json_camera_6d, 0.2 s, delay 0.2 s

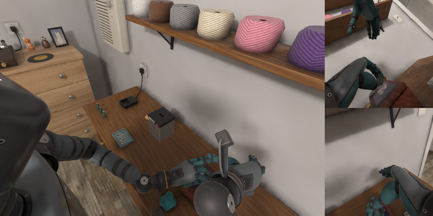R 197 143 446, 4 -2 100, 100 8 -4, 96, tips 15 -12 123, 21 106 124, 4 106 125, -13 107 122, -28 104 102. L 156 269 582, 78 36 51, -59 68 43, 1, tips 16 -43 123, 22 -58 126, 4 -61 123, -15 -128 112, -33 -115 94. Camera 687, 2 -77 -64
{"right": {"position": [0.197, 0.143, 0.446], "rotation": [0.075, -0.997, -0.024, 0.996, 0.076, -0.039], "gripper": 0.096, "thumb": [0.015, -0.012, 0.123], "index": [0.021, 0.106, 0.124], "middle": [0.004, 0.106, 0.125], "ring": [-0.013, 0.107, 0.122], "little": [-0.028, 0.104, 0.102]}, "left": {"position": [0.156, 0.269, 0.582], "rotation": [0.195, 0.636, -0.747, -0.593, 0.683, 0.427], "gripper": 0.001, "thumb": [0.016, -0.043, 0.123], "index": [0.022, -0.058, 0.126], "middle": [0.004, -0.061, 0.123], "ring": [-0.015, -0.128, 0.112], "little": [-0.033, -0.115, 0.094]}}

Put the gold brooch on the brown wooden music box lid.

{"right": {"position": [0.197, 0.143, 0.446], "rotation": [0.074, -0.997, -0.025, 0.996, 0.075, -0.040], "gripper": 0.096, "thumb": [0.015, -0.012, 0.123], "index": [0.021, 0.106, 0.124], "middle": [0.004, 0.106, 0.125], "ring": [-0.013, 0.107, 0.122], "little": [-0.028, 0.104, 0.102]}, "left": {"position": [0.160, 0.282, 0.595], "rotation": [0.195, 0.636, -0.747, -0.593, 0.683, 0.426], "gripper": 0.000, "thumb": [0.017, -0.045, 0.122], "index": [0.021, -0.056, 0.126], "middle": [0.004, -0.060, 0.124], "ring": [-0.015, -0.128, 0.112], "little": [-0.033, -0.116, 0.093]}}
